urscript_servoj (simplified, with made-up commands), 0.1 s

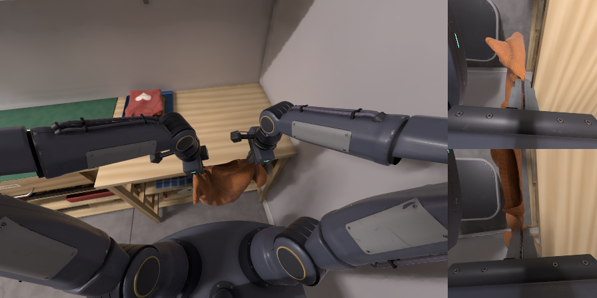R joints -24 3 -5 124 -17 51 -66, 345 -139 951, 13 15 -98, 99 6 14, 3. L joints -10 15 31 120 -29 52 151, 335 38 951, 15 -13 -98, 99 6 14, 2. Torso joints 447. Base. Head -7 54. Camera 44 -9 1451, 58 -7 -81, -12 -99 0
right: servoj([-0.4109, 0.0550, -0.0820, 2.1562, -0.2963, 0.8886, -1.1521])
right: rq_move(249)
left: servoj([-0.1734, 0.2597, 0.5495, 2.0992, -0.5125, 0.9118, 2.6416])
left: rq_move(249)
set_torso([0.447])
set_base([0.000, 0.000, 0.0000])
set_head([-0.1187, 0.9487])

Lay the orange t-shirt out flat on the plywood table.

right: servoj([-0.3930, 0.1025, -0.0926, 2.1100, -0.3007, 0.8662, -1.1787])
right: rq_move(255)
left: servoj([-0.1681, 0.2976, 0.5275, 2.0545, -0.5455, 0.9058, 2.6264])
left: rq_move(255)
